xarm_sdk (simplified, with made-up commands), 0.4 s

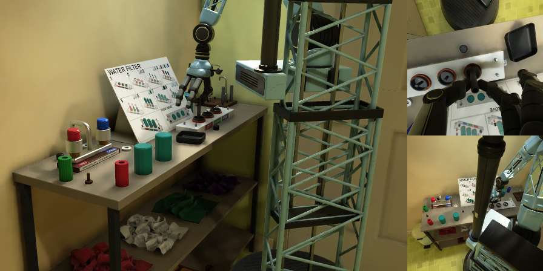R 405 307 967, -5 6 -100, -58 81 8, 8, tips 0 -18 175, 30 99 175, 0 13 177, -30 94 176. Camera -1373 762 1400, 92 -25 -30, -25 -97 3
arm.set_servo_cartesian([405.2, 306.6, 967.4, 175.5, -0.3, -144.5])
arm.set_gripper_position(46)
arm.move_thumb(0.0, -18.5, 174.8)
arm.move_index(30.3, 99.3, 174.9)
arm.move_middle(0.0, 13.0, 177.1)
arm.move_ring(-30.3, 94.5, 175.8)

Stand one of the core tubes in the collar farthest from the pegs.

arm.set_servo_cartesian([405.2, 306.6, 955.7, 175.5, -0.3, -144.5])
arm.set_gripper_position(0)
arm.move_thumb(0.0, 7.7, 162.2)
arm.move_index(30.3, 99.1, 175.0)
arm.move_middle(0.0, -24.7, 154.7)
